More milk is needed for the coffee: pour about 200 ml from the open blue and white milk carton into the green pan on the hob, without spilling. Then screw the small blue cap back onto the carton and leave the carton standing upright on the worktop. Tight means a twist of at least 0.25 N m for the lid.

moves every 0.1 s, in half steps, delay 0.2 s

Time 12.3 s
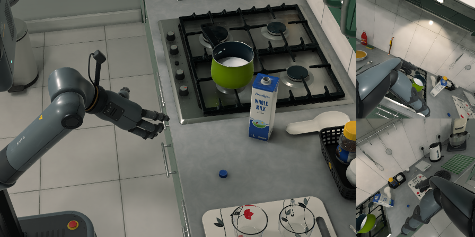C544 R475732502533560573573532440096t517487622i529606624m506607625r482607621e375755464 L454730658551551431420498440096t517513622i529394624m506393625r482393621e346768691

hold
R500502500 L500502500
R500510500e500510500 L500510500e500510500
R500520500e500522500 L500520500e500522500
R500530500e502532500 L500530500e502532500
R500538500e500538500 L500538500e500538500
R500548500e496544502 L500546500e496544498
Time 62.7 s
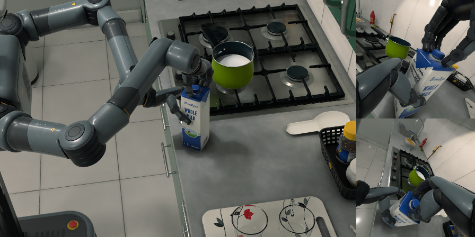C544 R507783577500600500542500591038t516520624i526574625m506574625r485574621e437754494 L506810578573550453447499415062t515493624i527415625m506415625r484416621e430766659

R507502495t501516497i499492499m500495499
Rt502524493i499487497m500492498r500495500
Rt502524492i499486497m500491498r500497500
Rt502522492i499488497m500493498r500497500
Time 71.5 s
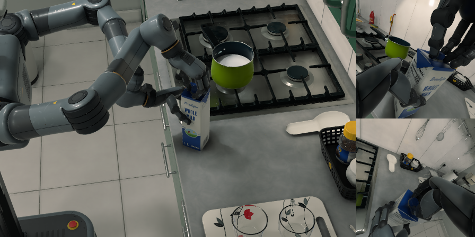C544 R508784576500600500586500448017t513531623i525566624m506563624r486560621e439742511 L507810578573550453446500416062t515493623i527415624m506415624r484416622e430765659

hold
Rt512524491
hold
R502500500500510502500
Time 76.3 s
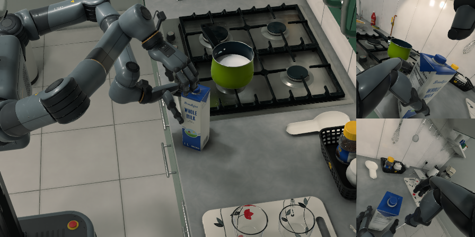C544 R496769566519598497577484439067t517505623i527588625m506589625r484589621e426728499 L502807582573550454447500415096t517512622i529396624m506393625r482393621e428762664

R457480468496470484500t500497500i500502500m500502500r500502500 L453462532
R457480468496470484500t500495500i500505500m500505500r500505500e442514432 L449456533
R457480468493472485500m500504500 L446450535
R460482472495474485500t500497500 L449452533
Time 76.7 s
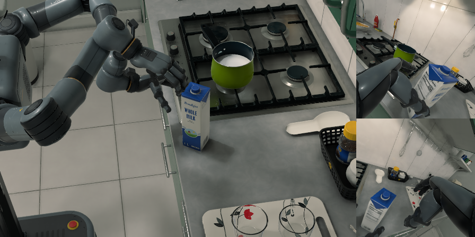C544 R487764559532595499586471459076t517500623i528593625m506593625r483593622e414731483 L492799588573550454447500415096t517513622i529396624m506393625r482393621e423757673

R468486479495478487500 L455456530
R481492490497484494500e487540469 L470470519
R490496495498490498500e516556477 L483484512
R497498490500496498500e520558482 L493492507
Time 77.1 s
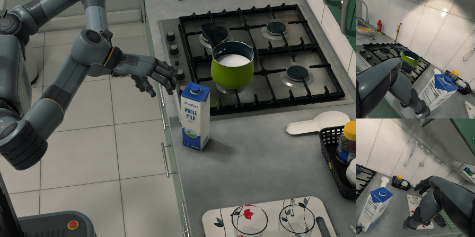C544 R479760554541591502589460476083t516497623i528596625m506597625r483596622e406737473 L481789595573550453446500416096t517513622i529396624m506393625r482393621e416751680

R499498490e509534489 L498494504
Re504514496
hold
hold
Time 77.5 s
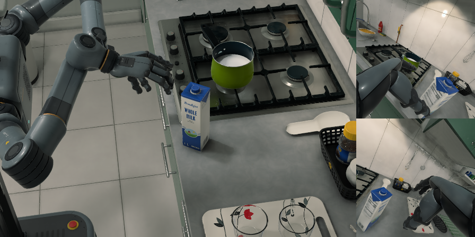C544 R479760552542590503589459479083t516497623i528596625m506597625r483596622e409745470 L479787596573550454447500415096t517513622i529396624m506393625r482393621e415751681

hold
hold
L502502498
R500500502 L502502498
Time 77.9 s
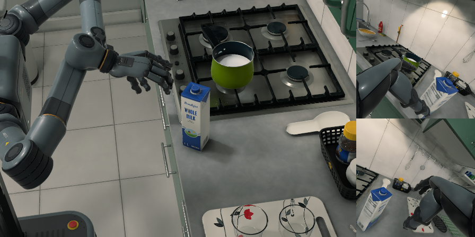C544 R478760553542591503589459479083t516497623i528596625m506597625r483596622e409745470 L479787596573550454447500416096t517513622i529396624m506393625r482393621e415751681

hold
hold
hold
hold
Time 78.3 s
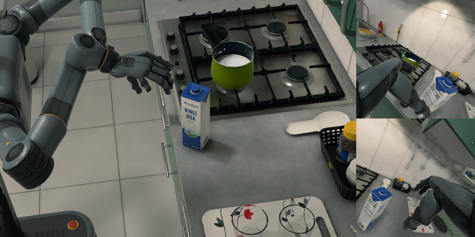C544 R479760553542591503589459479083t516497623i528596625m506597625r483596622e409745471 L479788596573550454446500416096t517513622i529396624m506393625r482393621e415751681

hold
hold
hold
hold
